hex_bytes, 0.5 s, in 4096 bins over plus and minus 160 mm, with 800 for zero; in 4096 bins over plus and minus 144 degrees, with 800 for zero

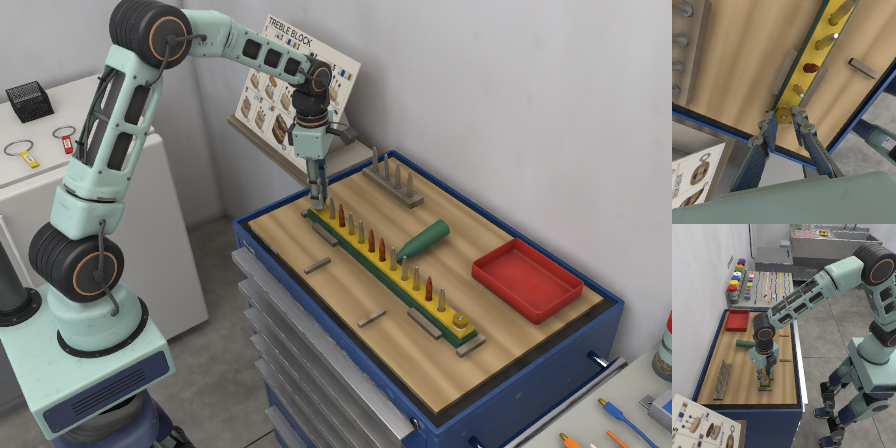R -84 829 1133, 0 100 0, -23 0 -97, 25. Base. Camera 905, -4 63 78, 100 6 0

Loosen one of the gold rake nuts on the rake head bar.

7F47FD7FE7FB7FE472FFE800800800
